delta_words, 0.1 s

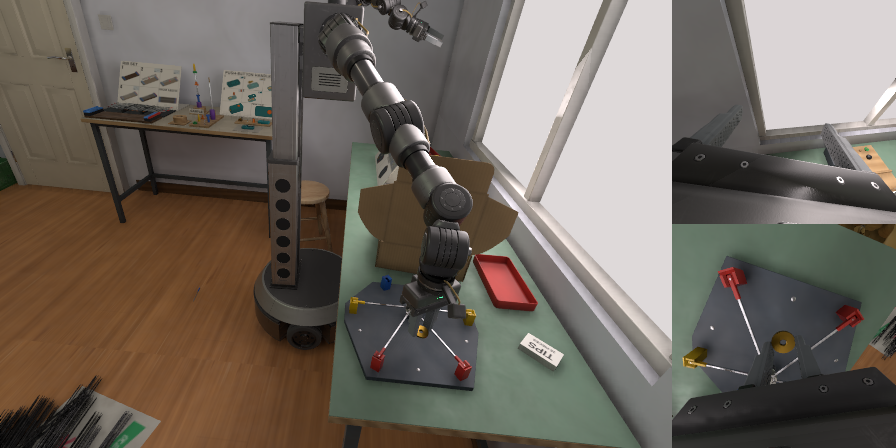R 223 553 505, 0 100 0, -90 0 -44, 30. L 461 57 1691, 92 34 -18, -26 21 -94, 110. Base. Camera 1395, 4 52 85, 100 -7 0

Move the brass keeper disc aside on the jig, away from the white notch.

R left 3 down 23 tipaway 0 close 30 L left 1 tipaway 0 B500500500
